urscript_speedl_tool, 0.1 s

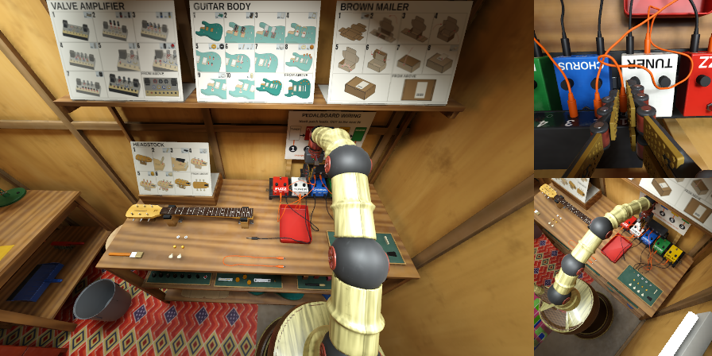R 244 743 748, 0 100 -1, -100 0 2, 9. Base. Camera 901, 0 71 70, 100 0 0

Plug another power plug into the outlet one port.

speedl(in_tool([0.000, 0.000, 0.000, 0.00, 0.00, 0.00]), a=5)
rq_move(254)
set_base([0.000, 0.000, 0.00])
